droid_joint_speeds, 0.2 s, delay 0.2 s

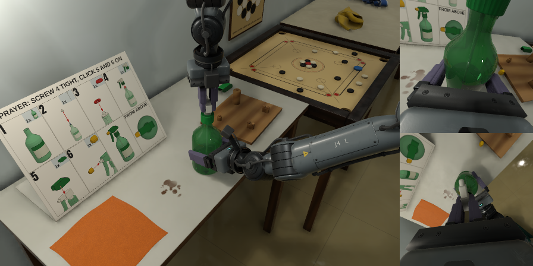R joints 78 -3 -103 65 -75 -6 69, 479 51 221, -1 -1 -100, -100 -1 1, 16. L joints 22 29 -69 65 -3 23 -150, 481 46 69, 47 -81 -34, -87 -50 0, 84. Torso joints 600. Base. Camera 643 749 705, -16 -76 -63, -98 20 0

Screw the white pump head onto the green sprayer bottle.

[0.07, 0.00, -0.09, 0.06, 0.05, 0.07, 0.92, 1.00, 0.00, 0.02, 0.01, 0.04, 0.00, -0.03, 0.02, 0.16, -0.008, 0.000, 0.000, 0.00]
